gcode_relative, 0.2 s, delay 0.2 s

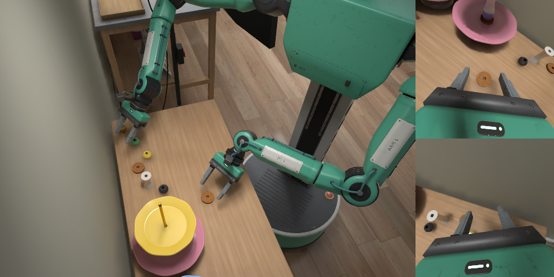R 572 -530 118, 71 -9 -70, -12 -99 1, 60. L 524 -142 71, 72 -12 -68, -10 -99 7, 71. Base. Camera 956 170 1051, -48 -37 -79, -62 79 1

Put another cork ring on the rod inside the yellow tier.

T2 G91 G1 X-0.9 Y-0.4 Z-0.7 A0.3 B0.0 C-0.3 S70.7
